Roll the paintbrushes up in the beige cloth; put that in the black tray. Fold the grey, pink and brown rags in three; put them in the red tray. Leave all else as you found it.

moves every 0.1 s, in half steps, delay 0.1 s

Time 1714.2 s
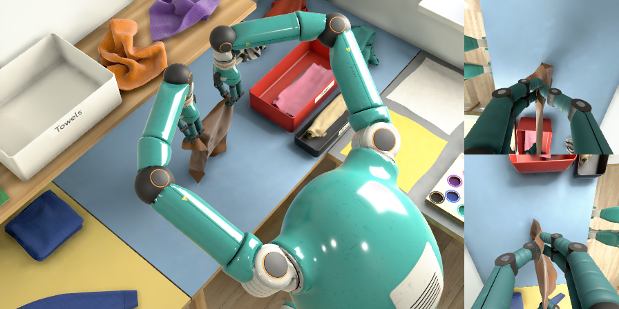C555 R487838542502600498576497435000t500495646i512505647m488504648e560784555 L458839509502600498424503565000t500505644i512493646m488492647e445787437

R525520496e522500506 L523520492
R523522492 L521522488497500499500
R524520489 L520522487
R524520489499500498500 L519522485499500498500
R524522489 L519520485
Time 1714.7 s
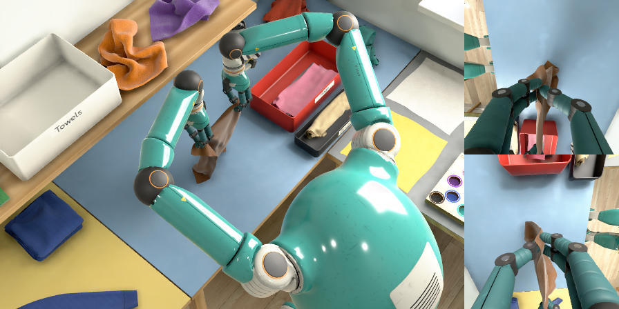C555 R493843540503600497576496435000t500495646i512505647m488504648e564785556 L464844507503600497425504565000t500505644i512493646m488492647e444789436

R521522488 L517520486499500498500
R518518490 L516518487
R515512494499500498500 L510514490e501494497
Le501494497
hold
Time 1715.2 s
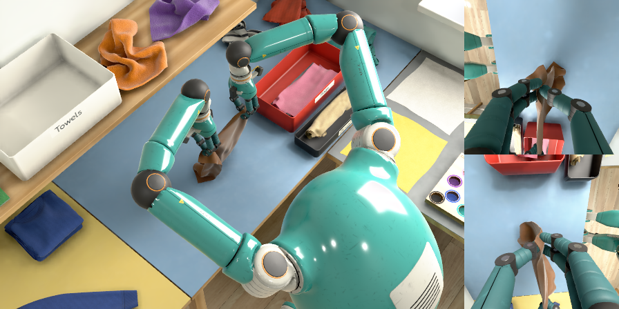C555 R497848537504600497576495435000t500495646i512505647m488504648e567786557 L468848504504600497425505566000t500505644i512493646m488492647e443789435

hold
hold
L501500497
hold
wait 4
R507504496 L503504494
